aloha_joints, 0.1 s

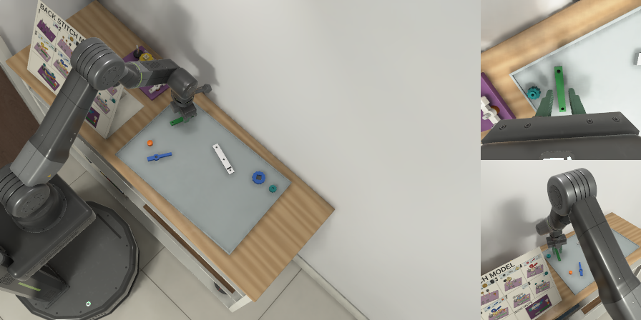R joints 0 58 74 0 48 18, 636 -63 884, 0 0 -100, -31 -95 -1, 30. Torso joints 539. Base. Camera 96 -619 2376, 35 18 -92, 67 -73 11
[-0.001, 1.019, 1.284, 0.007, 0.835, 0.313, 0.27, 0.539, 0.000, 0.000, 0.000]

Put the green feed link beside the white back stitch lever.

[-0.002, 1.039, 1.284, 0.007, 0.815, 0.313, 0.27, 0.539, 0.000, 0.000, 0.000]
